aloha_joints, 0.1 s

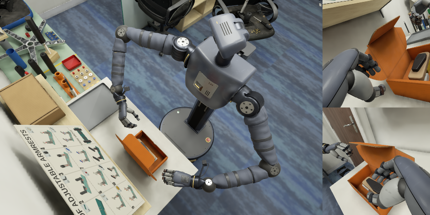R joints 90 64 -128 102 14 30 115, 458 -164 936, -30 79 -54, 90 42 12, 29, tips 15 25 124, 21 69 125, 4 69 125, -12 70 121, -27 72 109. L joints 27 58 -49 100 -48 25 110, 518 168 895, 23 -55 -80, -54 61 -58, 29, tips 15 -25 124, 21 -69 125, 4 -69 125, -13 -70 122, -27 -71 110. Torso joints 718. Base. Camera 722 204 2015, -36 -28 -89, -71 70 7
[0.463, 1.017, -0.847, 1.743, -0.833, 0.433, 1.913, 0.30, 0.015, -0.025, 0.124, 0.021, -0.069, 0.125, 0.004, -0.069, 0.125, -0.013, -0.070, 0.122, -0.027, -0.071, 0.110, 1.571, 1.119, -2.232, 1.784, 0.241, 0.528, 2.006, 0.31, 0.015, 0.025, 0.124, 0.021, 0.069, 0.125, 0.004, 0.069, 0.125, -0.012, 0.070, 0.121, -0.027, 0.072, 0.109, 0.718, 0.000, 0.000, 0.000]

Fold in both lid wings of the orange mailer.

[0.395, 1.008, -0.768, 1.706, -0.704, 0.473, 1.915, 0.30, 0.015, -0.025, 0.124, 0.021, -0.069, 0.125, 0.004, -0.069, 0.125, -0.013, -0.070, 0.122, -0.027, -0.071, 0.110, 1.458, 1.164, -2.157, 1.754, 0.364, 0.556, 1.967, 0.31, 0.015, 0.025, 0.124, 0.021, 0.070, 0.125, 0.004, 0.068, 0.125, -0.012, 0.070, 0.121, -0.027, 0.072, 0.109, 0.718, 0.000, 0.000, 0.000]
